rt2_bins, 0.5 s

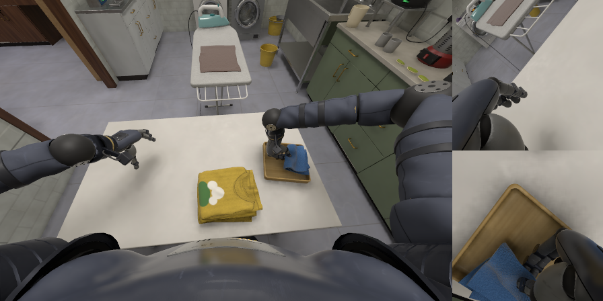R 451 -262 64, -8 -84 -54, 5 53 -84, 2, tips 15 40 123, 19 58 126, 4 56 125, -13 51 122, -28 53 109. L 416 301 152, 8 1 -100, -96 26 -8, 96, tips 16 12 123, 21 -106 124, 4 -106 125, -13 -107 122, -28 -104 102. Base. Head 0 57. Camera 120 0 621, 54 0 -84, 0 -100 0

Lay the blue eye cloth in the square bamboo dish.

0 129 146 118 138 127 128 255 128 129 128 128 128 128 128 128 128 128 128 128 128 128 128 128 128 128 128 128 128 1 128 128 128 128 128 128 128 128 128 128 128 128 128 128 128 128 128 128 128 128
